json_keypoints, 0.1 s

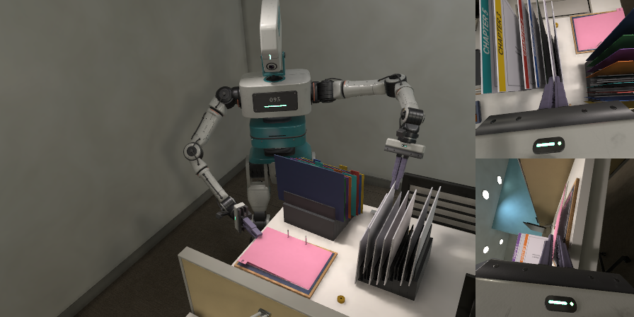R 585 -82 784, 80 59 -3, 1 -7 -100, 9. L 579 442 1014, 38 -25 -89, -47 -88 5, 3. Base. Camera 1846 84 1891, -86 -14 -50, -11 99 -11
{"right": {"points": [488.5, -153.6, 787.7, 584.9, -81.4, 798.4, 585.3, -83.5, 769.5]}, "left": {"points": [533.7, 472.8, 1120.2, 574.0, 432.2, 1014.1, 584.7, 452.4, 1012.9]}, "base": [0.0, 0.0, 0.000]}

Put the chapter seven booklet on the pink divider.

{"right": {"points": [470.3, -190.8, 791.3, 566.1, -118.0, 809.4, 567.9, -121.4, 769.6]}, "left": {"points": [524.4, 481.4, 1172.2, 567.2, 441.1, 1067.1, 576.7, 459.1, 1066.0]}, "base": [0.1, -0.1, 0.000]}
